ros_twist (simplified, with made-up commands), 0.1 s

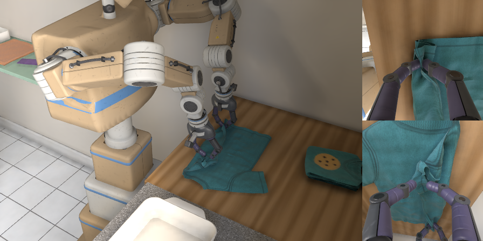R 385 -63 948, 15 19 -97, -98 14 -13, 16, tips 0 -18 144, 0 14 143. L 374 142 930, 2 21 -98, 99 -11 -1, 0, tips 0 7 147, 0 -9 148. Base. Camera 679 -906 1720, -34 74 -58, 91 42 0

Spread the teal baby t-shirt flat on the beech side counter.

right_twist: {linear: {x: -0.007, y: 0.046, z: -0.011}, angular: {x: -0.07, y: -0.50, z: -0.15}}
right_gripper: {position: 0.033}
right_thumb: {thumb_x: 0.000, thumb_y: 0.000, thumb_z: 0.000}
right_index: {index_x: 0.000, index_y: 0.000, index_z: 0.000}
left_twist: {linear: {x: 0.000, y: 0.000, z: 0.000}, angular: {x: 0.00, y: 0.00, z: 0.00}}
left_gripper: {position: 0.000}
left_thumb: {thumb_x: 0.000, thumb_y: 0.000, thumb_z: 0.000}
left_index: {index_x: 0.000, index_y: 0.000, index_z: 0.000}
cmd_vel: {linear: {x: 0.000, y: 0.000}, angular: {z: 0.00}}
